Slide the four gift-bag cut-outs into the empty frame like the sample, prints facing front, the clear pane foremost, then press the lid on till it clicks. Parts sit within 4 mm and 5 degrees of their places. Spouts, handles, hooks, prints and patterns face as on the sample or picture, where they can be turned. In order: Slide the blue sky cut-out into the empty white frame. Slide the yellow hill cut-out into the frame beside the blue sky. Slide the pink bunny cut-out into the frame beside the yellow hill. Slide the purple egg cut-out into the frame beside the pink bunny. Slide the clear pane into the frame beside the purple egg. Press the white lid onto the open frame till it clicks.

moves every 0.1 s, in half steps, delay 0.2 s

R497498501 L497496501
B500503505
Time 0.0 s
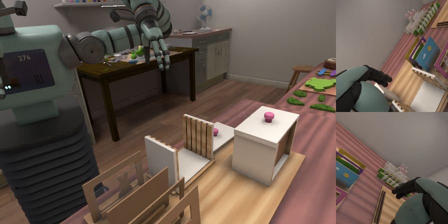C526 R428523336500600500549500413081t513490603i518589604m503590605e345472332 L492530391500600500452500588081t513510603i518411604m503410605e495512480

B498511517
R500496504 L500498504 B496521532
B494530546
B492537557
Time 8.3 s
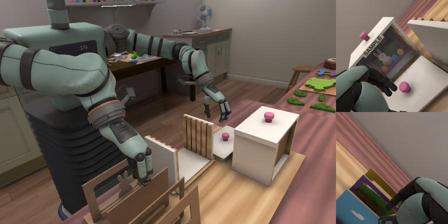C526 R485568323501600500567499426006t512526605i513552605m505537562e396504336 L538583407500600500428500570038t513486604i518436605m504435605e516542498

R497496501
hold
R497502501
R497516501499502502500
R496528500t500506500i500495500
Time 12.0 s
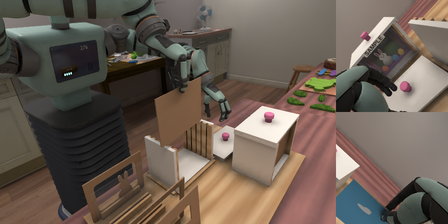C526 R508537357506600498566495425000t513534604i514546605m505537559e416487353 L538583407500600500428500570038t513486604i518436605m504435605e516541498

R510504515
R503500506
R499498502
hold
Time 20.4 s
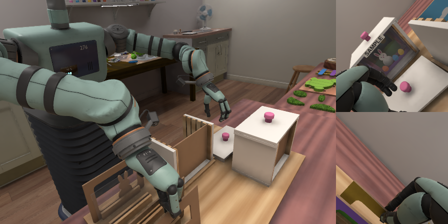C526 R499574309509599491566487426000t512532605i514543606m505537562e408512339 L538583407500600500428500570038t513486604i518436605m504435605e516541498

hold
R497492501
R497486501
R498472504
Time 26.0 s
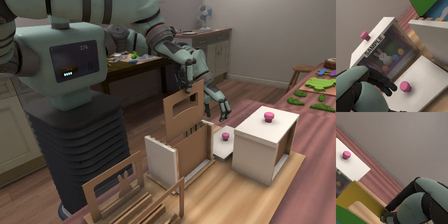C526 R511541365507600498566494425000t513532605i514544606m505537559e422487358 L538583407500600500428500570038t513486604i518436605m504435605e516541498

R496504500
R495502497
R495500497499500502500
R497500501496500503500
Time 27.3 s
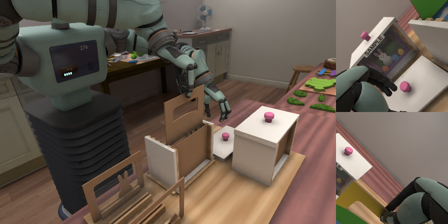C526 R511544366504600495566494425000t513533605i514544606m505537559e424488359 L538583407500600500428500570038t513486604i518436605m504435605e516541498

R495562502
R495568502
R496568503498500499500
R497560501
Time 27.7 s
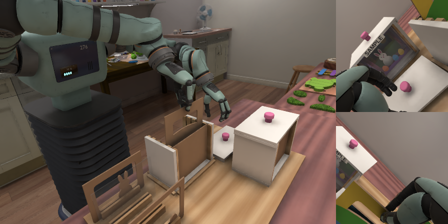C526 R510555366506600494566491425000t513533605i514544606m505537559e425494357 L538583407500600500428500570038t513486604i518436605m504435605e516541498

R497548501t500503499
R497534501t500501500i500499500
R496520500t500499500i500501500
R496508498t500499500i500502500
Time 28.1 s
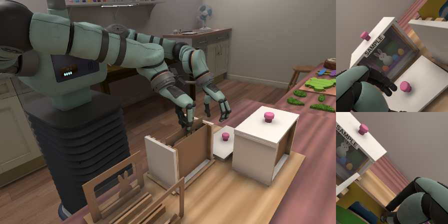C526 R510569366506600493566491425000t512532605i514544606m505537559e428501357 L538583407500600500428500570038t513486604i518436605m504435605e516541498

Rt500498500
Rt500498500i499504501
Rt500495499i498510500m500500501
Rt500493499i498512499m500500502
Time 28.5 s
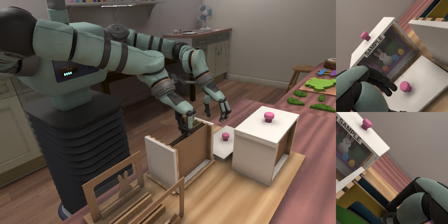C526 R510572366506600493566491425000t512530605i514544606m505537559e428503357 L538583407500600500428500570038t513486604i518436605m504435605e516541498

R497496501t500496500i499507499m500500503
R497494501t501499500i500503500m500500502
R497484501m500500502
R496470500i500499500
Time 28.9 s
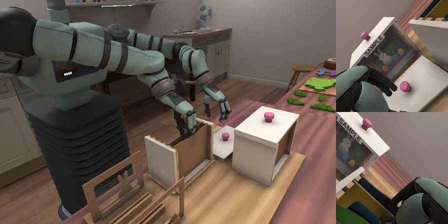C526 R510572366506600493566491425008t512525604i513553605m505537560e428503357 L538583407500600500428500570038t513486604i518436605m504435605e516541498

R489452496t500501500
R479438489
R457450474502500501500
R431474460505500503500
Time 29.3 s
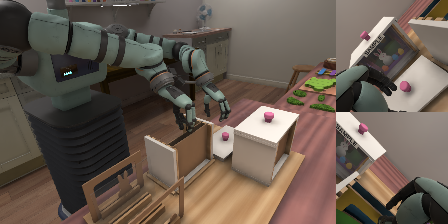C526 R510566366506600493566491425007t513526604i513553605m505537562e426499357 L539583407500600500428500570038t513486604i518436605m504435605e516541498

R418490451
R415496447503500504500
R416498450504500505500
R418498451504500505500
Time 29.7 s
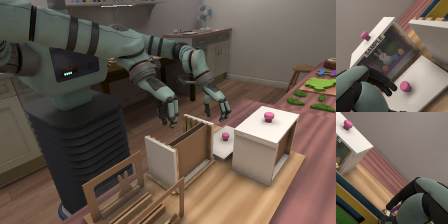C526 R499560359506600495566492425006t513526604i513553605m505537562e413493348 L538583407500600500428500570038t513486604i518436605m504435605e516541498

R416500450504498505500
R418502451504500505500
R432516461503500504500
R451536473
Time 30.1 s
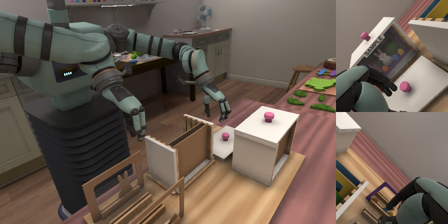C526 R479560346503600498567496426006t513526604i513553605m505537562e395492339 L538583407500600500428500570038t513486604i518436605m504435605e516541498

R474540486
R493530496
R499514502
R498502504
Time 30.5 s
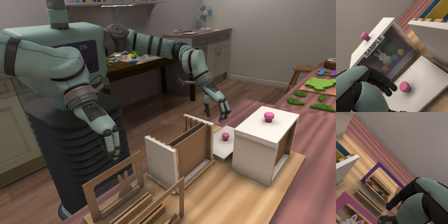C526 R468566339502600499567498426006t513526604i513553605m505537562e385495335 L538583407500600500428500570038t513486604i518436605m504435605e516541498

hold
hold
hold
hold
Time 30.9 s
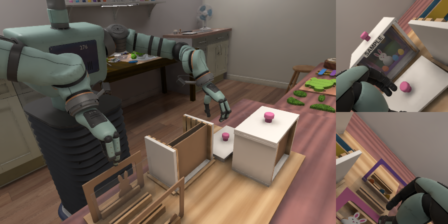C526 R468569339501600499567498426006t513526604i513553605m505537562e385496335 L538583407500600500428500570038t513486604i518436605m504435605e516541498

hold
R501498503
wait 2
R499510502
R499522502t500502500i500497500
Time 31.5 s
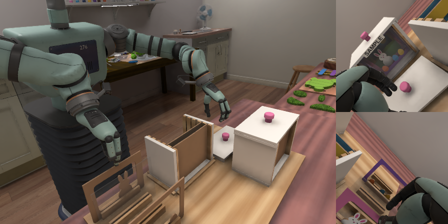C526 R468569339501600499567498426006t513526604i513553605m505537562e385496335 L538583407500600500428500570038t513486604i518436605m504435605e516541498

R499524502t500505500i501495500
R497518501i501495500
R497508501t500505500i501495500
Rt500504500i501495500
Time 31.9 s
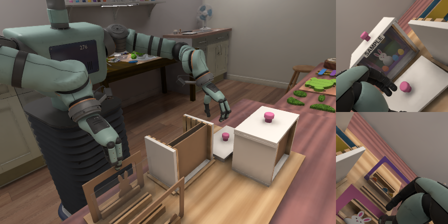C526 R468573339501600499567499426003t513528604i513551606m505537562e387498335 L538583407500600500428500570038t513486604i518436605m504435605e516541498

Rt500504500i501495500
Rt500505500i500495499
Rt500503499
Rm500500498
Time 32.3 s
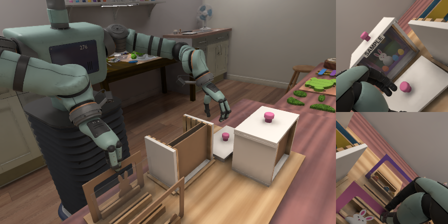C526 R468574339501600499567498426000t513532605i514546606m505537562e387499335 L538583407500600500428500570038t513486604i518436605m504435605e516541498

Rm500500497
hold
Rm500500498
R499492502
R499486502
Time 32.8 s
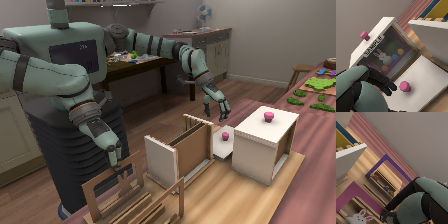C526 R468574339501600499567498426000t513532605i514544606m505537560e387499335 L538583407500600500428500570038t513486604i518436605m504435605e516541498

R499472502
R499458502
R497438501
R499422502498500499500
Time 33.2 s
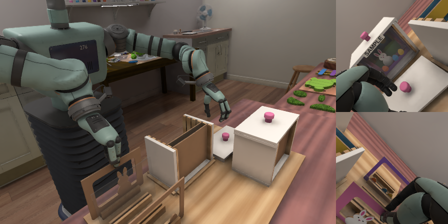C526 R468572339501600499567498426000t513532605i514544606m505537559e386498335 L538583407500600500428500570038t513486604i518436605m504435605e516541498

R498412504
R502408505499500497500
R509412509
R516420513499500497500
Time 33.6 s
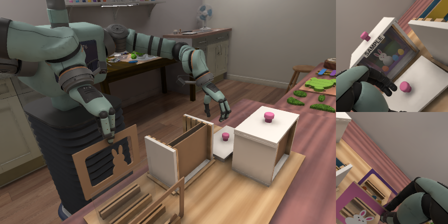C526 R468553340502600498567497426000t513532605i514544606m505537559e382490337 L538583407500600500428500570038t513486604i518436605m504435605e516541498

R529436522
R542452532499500497500
R558468541497500496500
R565482547497500496500
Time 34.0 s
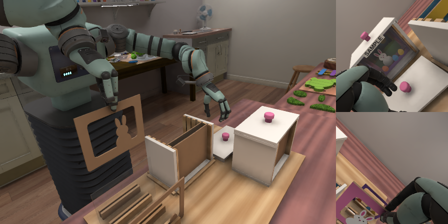C526 R473538343504600498567496426000t513532605i514544606m505537559e383484340 L538583407500600500428500570038t513486604i518436605m504435605e516541498

R572492553
R574500556499500497500
R571506557
R565510556
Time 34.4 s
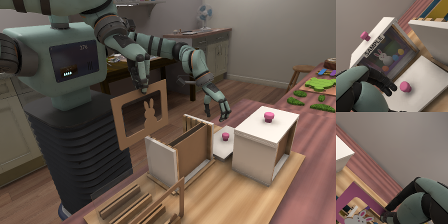C526 R489535354506600497567494426000t513532605i514544606m505537559e398481345 L538583407500600500428500570038t513486604i518436605m504435605e516541498

R554512548
R541512538
R525510525
R515506515
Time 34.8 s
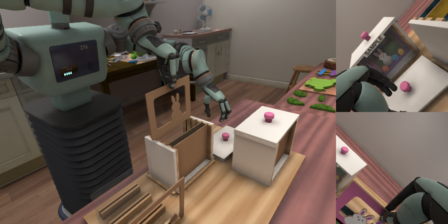C526 R503538366506600497566493426000t513532605i514544606m505537559e414483354 L539583407500600500428500570038t513486604i518436605m504435605e516541498

R505500507
R501498503
R499498502501500498500
hold
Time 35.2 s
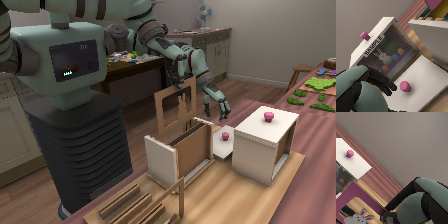C526 R506539369507600497567493426000t513532605i514544606m505537559e419484357 L538583407500600500428500570038t513486604i518436605m504435605e516541498

hold
hold
hold
R494496499
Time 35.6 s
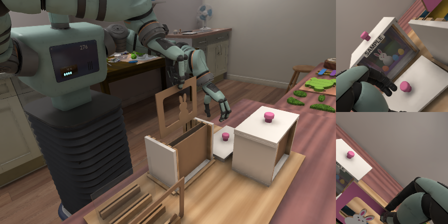C526 R507539369507600497567493426000t513532605i514544606m505537559e419484357 L538583407500600500428500570038t513486604i518436605m504435605e516541498

hold
hold
hold
R498500499
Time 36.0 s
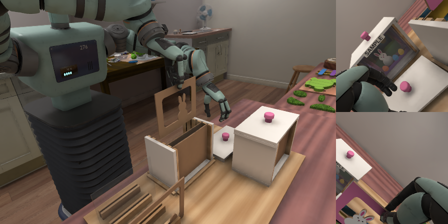C526 R506539369507600497567493426000t513532605i514544606m505537559e419484357 L538583407500600500428500570038t513486604i518436605m504435605e516541498

R498504499500502500500
R497504501
R497504501
R497504501501500498500
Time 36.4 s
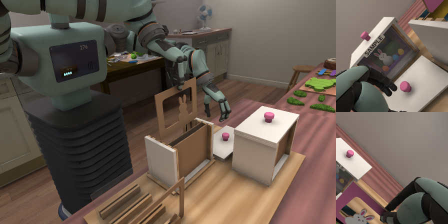C526 R506540369507600497566493425000t513532605i514544606m505537559e419484357 L538583407500600500428500570038t513486604i518436605m504435605e516541498

R497506501
R498506499
R496504498
R494500499
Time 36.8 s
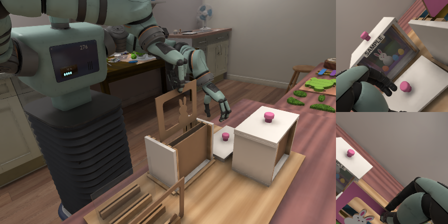C526 R506542369508600498566493425000t513532605i514544606m505537559e420485357 L538583407500600500428500570038t513486604i518436605m504435605e516541498

R492498498
R497500501496500503500
R502502505495500504500
R503500506496500503500
